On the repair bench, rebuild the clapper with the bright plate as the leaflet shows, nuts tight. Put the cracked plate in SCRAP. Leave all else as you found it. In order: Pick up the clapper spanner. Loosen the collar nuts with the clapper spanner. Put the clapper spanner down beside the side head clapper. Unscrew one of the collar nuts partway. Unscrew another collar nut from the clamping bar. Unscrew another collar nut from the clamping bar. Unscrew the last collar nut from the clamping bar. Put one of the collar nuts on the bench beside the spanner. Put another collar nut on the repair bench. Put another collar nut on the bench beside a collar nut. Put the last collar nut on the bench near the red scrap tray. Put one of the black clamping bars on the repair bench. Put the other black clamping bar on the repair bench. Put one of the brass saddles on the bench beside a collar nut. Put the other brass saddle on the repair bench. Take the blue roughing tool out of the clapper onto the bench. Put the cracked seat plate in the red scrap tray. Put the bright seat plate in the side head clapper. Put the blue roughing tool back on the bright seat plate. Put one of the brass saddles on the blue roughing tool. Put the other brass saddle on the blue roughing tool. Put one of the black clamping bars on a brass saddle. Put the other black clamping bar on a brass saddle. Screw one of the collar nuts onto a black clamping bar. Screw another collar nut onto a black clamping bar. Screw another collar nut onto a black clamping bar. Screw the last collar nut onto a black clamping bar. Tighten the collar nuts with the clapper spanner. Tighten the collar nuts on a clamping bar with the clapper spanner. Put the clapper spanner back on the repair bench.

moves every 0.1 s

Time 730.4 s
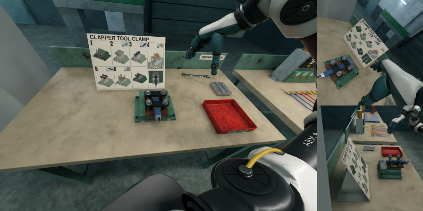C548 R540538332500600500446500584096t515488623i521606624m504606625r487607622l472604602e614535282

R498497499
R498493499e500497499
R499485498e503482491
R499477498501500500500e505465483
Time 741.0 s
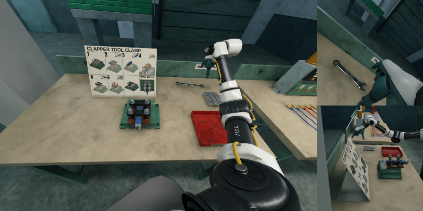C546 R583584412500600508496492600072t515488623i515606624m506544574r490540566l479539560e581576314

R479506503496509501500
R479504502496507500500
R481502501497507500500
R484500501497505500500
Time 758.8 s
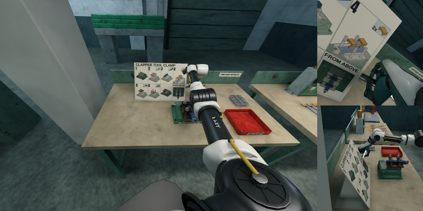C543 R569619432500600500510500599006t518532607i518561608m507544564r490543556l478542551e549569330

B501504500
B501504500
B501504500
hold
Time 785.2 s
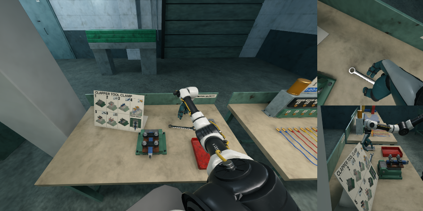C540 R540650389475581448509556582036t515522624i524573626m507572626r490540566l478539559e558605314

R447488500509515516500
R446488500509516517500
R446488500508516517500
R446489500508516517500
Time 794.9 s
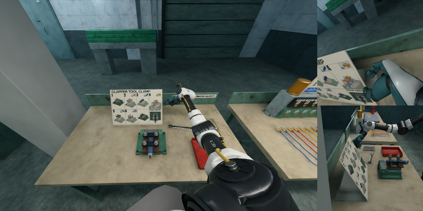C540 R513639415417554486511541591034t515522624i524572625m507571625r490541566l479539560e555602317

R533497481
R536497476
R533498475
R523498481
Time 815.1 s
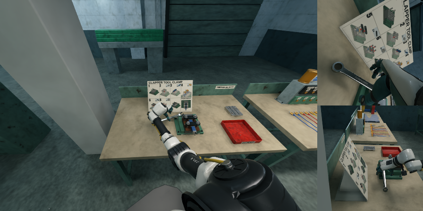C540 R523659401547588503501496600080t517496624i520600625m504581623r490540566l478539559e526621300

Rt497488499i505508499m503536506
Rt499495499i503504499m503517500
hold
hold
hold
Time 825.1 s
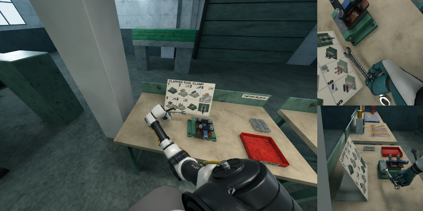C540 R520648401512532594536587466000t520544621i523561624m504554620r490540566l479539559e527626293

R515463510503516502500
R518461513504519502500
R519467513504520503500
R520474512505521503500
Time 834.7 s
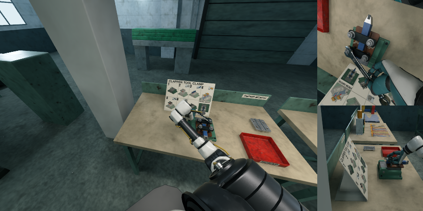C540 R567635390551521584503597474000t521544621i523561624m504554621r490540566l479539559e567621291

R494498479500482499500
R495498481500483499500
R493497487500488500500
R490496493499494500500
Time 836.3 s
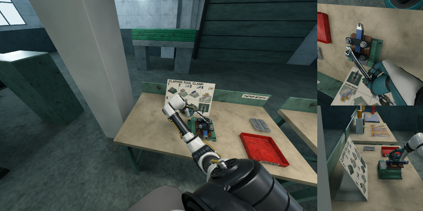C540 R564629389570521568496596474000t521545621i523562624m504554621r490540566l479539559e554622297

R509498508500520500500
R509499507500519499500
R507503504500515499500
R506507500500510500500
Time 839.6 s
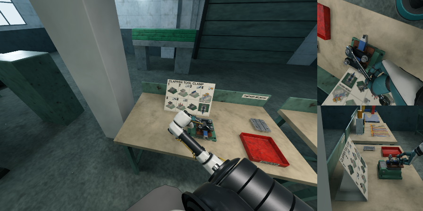C540 R563636373550515585507597478000t521544621i523561624m504554620r490540566l479539559e574625276

R495498481499483500500
R494498486499488500500
R491497493
R486495498500498500500
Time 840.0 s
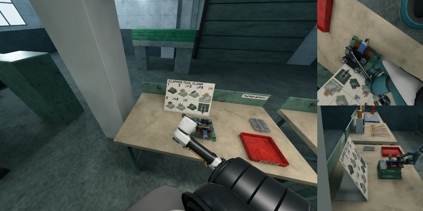C540 R560636368535516592510597479000t521544621i523562624m504554620r490540566l479539559e583621271

R481491501
R481486501
R484483503500502499500
R488485510500508498500
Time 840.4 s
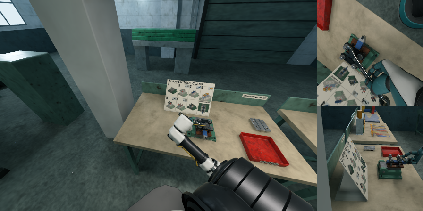C540 R554631368534516592510597479000t521545621i523562624m504554620r490540566l479539559e573627272

R491491518500513498500
R492497524500517498500
R493500526499519498500
R493501527499520498500
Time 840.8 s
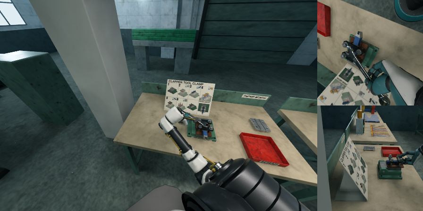C540 R552630377553516583508597477000t521545621i523562624m504554620r490540566l479539559e553630282

R493500527499520498500
R493501528500520498500
R493500528500519498500
R494501527500519498500
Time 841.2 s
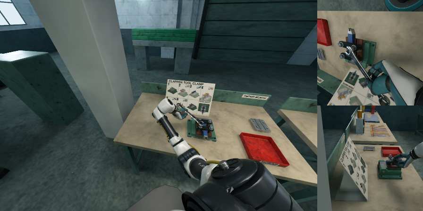C540 R551631387574515565504597475000t521545621i523562624m504554620r490540566l479539559e536625296

R495501526499519498500
R497505519499515499500
R500508511500510500500
R502509501500505500500
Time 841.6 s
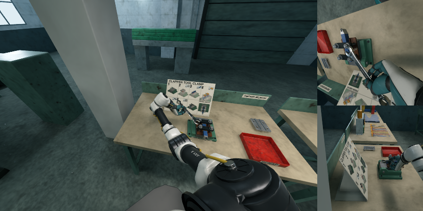C540 R550633395587514548500596473000t521545621i523562624m504554620r490540566l479539559e527615308

R503506498
R502503497
hold
hold
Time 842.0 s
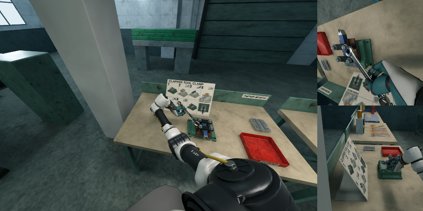C540 R551636395587514547499596474000t521545621i523562624m504554620r490540566l479539559e526615308

hold
R501498497498499501500
R503499495496498503500
R506499493495498504500
R508500491495498503500
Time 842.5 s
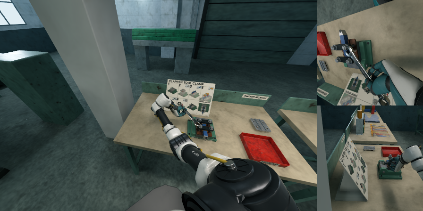C540 R552636394586518548497595470000t521545621i523562624m504554620r490540566l479539559e529615307

R509500490
R509501490
R508500491
R505500493
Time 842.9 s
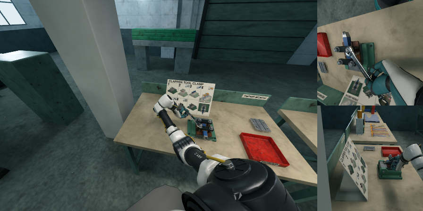C540 R555637391585521548496594467000t521545621i523562624m504554620r490540566l479539559e533618305

R502499496
hold
hold
R498497496499497500500
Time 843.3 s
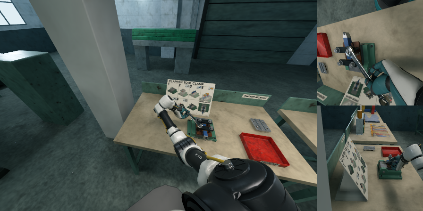C540 R556638390585521548496594467000t521545621i523562624m504554620r490540566l479539559e534618305

R495497493500493500500
R490498488500488500500
R486498483500483500500
R483498479499481500500
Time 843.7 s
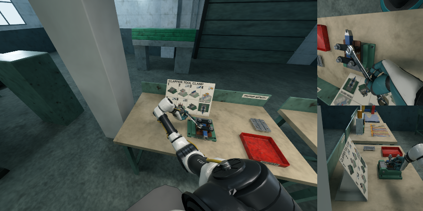C540 R552638386575521563502594467000t521544621i523562624m504554621r490540566l479539559e536623298

R483498476499480500500
R485498475500480500500
R486499475500480500500
R489499475500480500500
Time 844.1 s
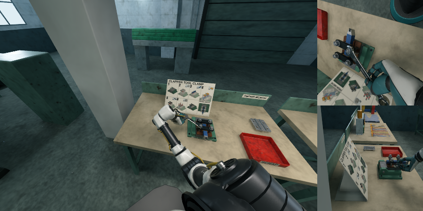C540 R546638379555521580510594468000t521545621i523562624m504554621r490540566l479539559e541630286

R492499476500481499500
R494498478500482499500
R495498481500484499500
R494497487499489500500
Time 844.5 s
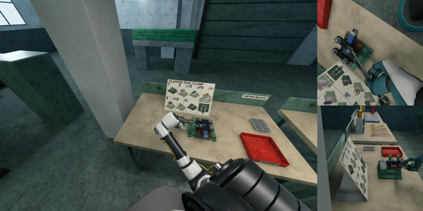C540 R543637373535521591518594472000t521545621i523562624m504553620r490540566l479539559e548634274

R491497493500494500500
R486494498
R482492500
R483487503499500499500
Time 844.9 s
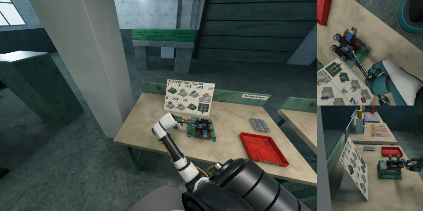C540 R538636372532521592518594472000t522545621i523562624m504553620r490540566l479539559e544635272

R489484507
R499483518497499498500
R508487528495497497500
R515491536494496497500
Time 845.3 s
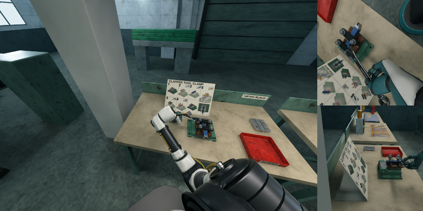C540 R538631380531525592522592468000t522545621i523562624m504553620r490540566l479539559e542632281

R517496538493496497500
R516500537494497497500
R514506535494497496500
R511519527495497497500
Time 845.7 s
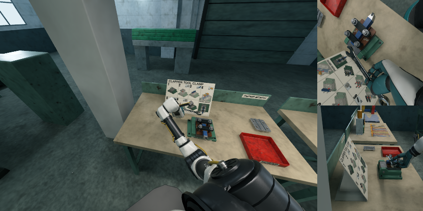C540 R544633395528531591527588461000t522545621i523562624m504553620r490540566l479539559e546626293

R508531519496497498500
R505540512
R504541508499499499500
R502534505499499499500
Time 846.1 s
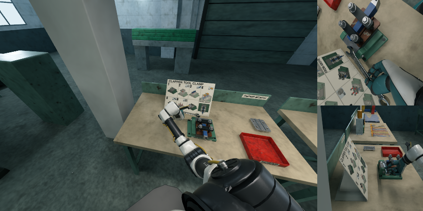C540 R547649401527534590529586459000t522545621i523562624m504553620r490540566l479539559e545625295

R501524502
R500510500
R500503499
hold
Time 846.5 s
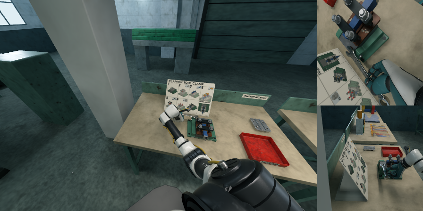C540 R547653401526534590530586459000t522545621i523562624m504553620r490540566l479539559e544625294

hold
hold
R499502499
R499507498
R499514498
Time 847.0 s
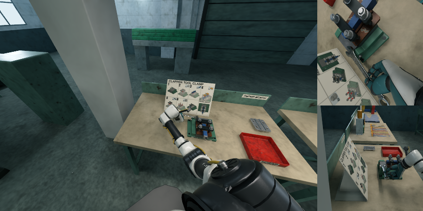C540 R547655401526534590530586459000t522545621i523562624m504553620r490540566l479539559e544626294

R499519498
R499522498
R499521498500501500500
R500517499
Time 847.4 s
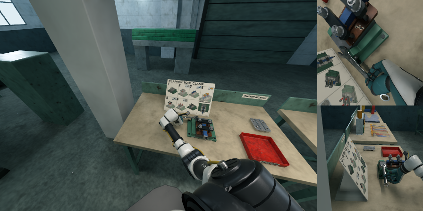C540 R547663401527534590530586459000t520545621i523561623m504557622r490540566l479539559e542626293

R500514499i498488495
R500508499t501524486m501486493
R499504498i499489496
R499501498t502524486m500485492
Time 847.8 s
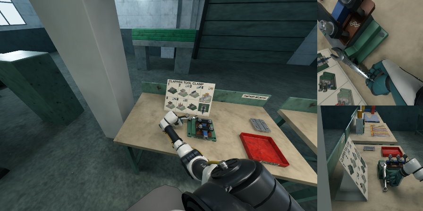C540 R547668401527534590530586459000t519545621i524560623m506560623r490540566l479539559e541626293

hold
hold
Rt501513494i499495498m501492496
Rt501500500i500501500m501500500
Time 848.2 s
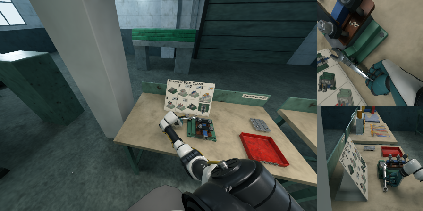C540 R547668401527533590530586459000t519544621i524560623m503560623r490540566l479539559e541626294

Rt500498500i500502500m501502500
R500499499t500497499i500504500m501504500
Rt499487501i500510501m501510501
Rt497482502
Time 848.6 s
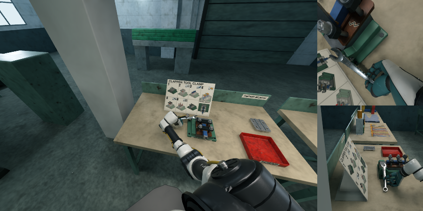C540 R547668401527534590529586459011t519538621i524565624m505565624r490540566l479539559e541626293

Rt497484503i500504502m501505502
Rt497492502i499500501m501503501
R499498497i499499501m502503501
R498497495
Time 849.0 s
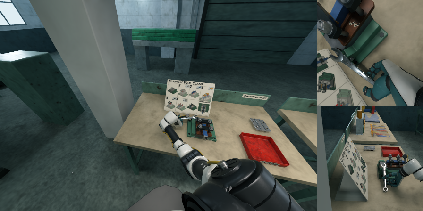C540 R547668401527534590529586459031t515523624i524569625m506570625r490540566l479539559e541626293

R497495491
R496493486i500501500
R494491482m499499500
R494489480
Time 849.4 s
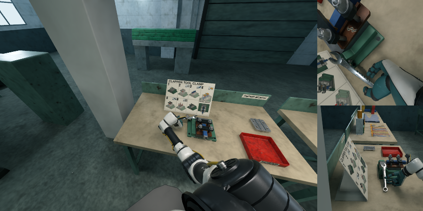C540 R545667397527534590529586459032t515523624i524570626m507571625r490540566l479539559e542628289

R495489483
R497490489
R498493495
hold
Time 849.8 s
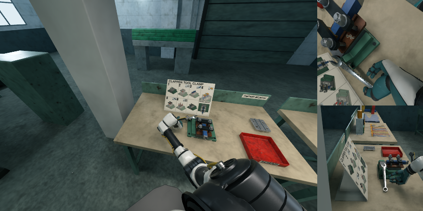C540 R544663392527534590529586459032t515523624i524570626m506570625r490540566l479539559e544630286

hold
hold
R499498499
hold
R498498499
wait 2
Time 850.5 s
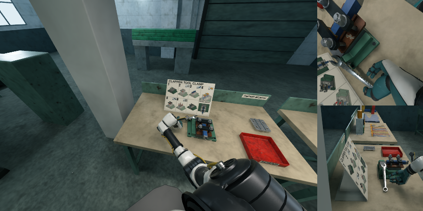C540 R544663392527534590529586459032t515523624i524570626m506570625r490540566l479539559e543630286

hold
Rt500499500i500502500m500499500
Rt500492502i499510502m499491494
Rt500479502i496523502m499478478
Rt500471499i496529498m500478463
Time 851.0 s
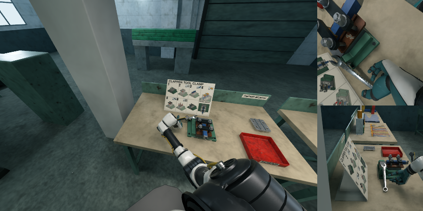C540 R544663392527534590529586459047t515509627i521589628m506553610r490540566l479539559e543630286

Rt500474497i494523496m500485460
Ri497513497m501495474
Ri496505498
Rm500500495
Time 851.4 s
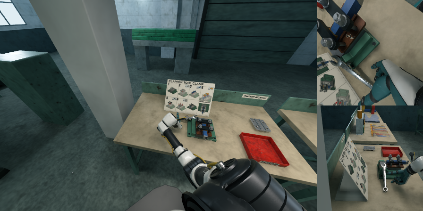C540 R544663392527534590529586459071t515489623i516606624m506544576r490540566l479539559e543630286

hold
hold
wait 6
R499497498502504502500t500516501i500482502
R499496497504509504500
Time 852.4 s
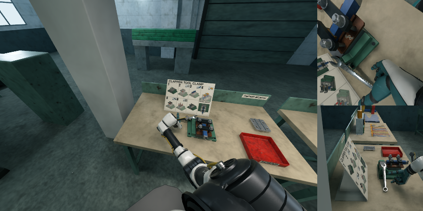C540 R544663392529533590527587459057t515497625i515595625m506544574r490540566l479539559e543630286

R498493496507516508500t500513501i500485501
R497492495509521510500t500511500i500489500
R497490494511524511500t500513500i500489500
R497491493511525512500t500512500i500489500
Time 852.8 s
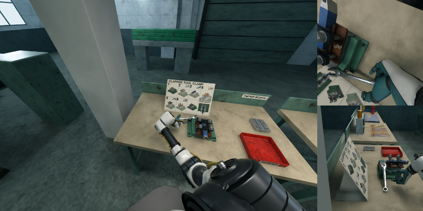C540 R544660390550528582504594466034t515513625i515579626m506544574r490540566l479539559e540630287

R497492493512525512500t500510500i500489500
R495492494512525512500t500509500i500495500
R495493493512526511500t500499500
R495493493512526511500t501509498i501487497m500500499r500500499l500500499
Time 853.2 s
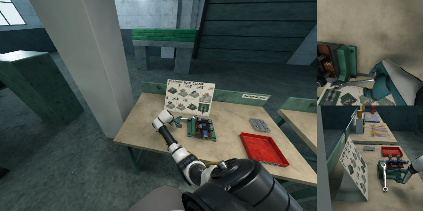C540 R543658387571526565479597484023t515520625i515572626m506544574r490540566l479539559e537629289

R495494493512525511500t500503500i500497500m500500501r500500501l501500500
R494494493512524511500t501512498i501490498m500500499r500500499l500500499
R493494493512524511500t500498500i500503501m500500501r500500501l500500501
R492493492513525511500t500498500i499504500
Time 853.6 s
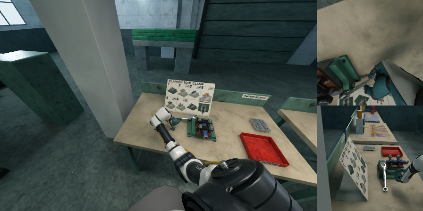C540 R542656383585529543463593510013t515527624i516566625m506543574r490540566l478539559e533628291

R491494492513526510500i499506501
R491494493513526510500
R490493494513525510500
R490494494513524510500
